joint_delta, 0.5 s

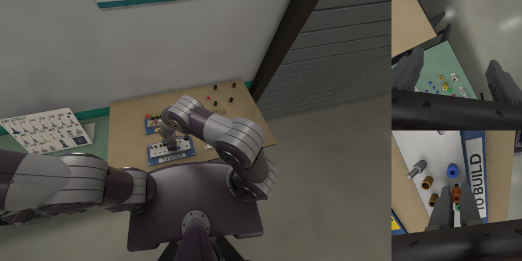R joints -48 36 51 71 0 21 -50, 316 100 73, 0 0 -100, -99 -14 0, 15. L joints 91 9 9 126 0 36 -28, 56 484 309, 0 -1 -100, -89 45 -1, 94. Torso joints 862. Base. Camera 4 -3 869, 46 -5 -89, -9 -100 0

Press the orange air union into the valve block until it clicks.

R501521501487500490499485 B500500500
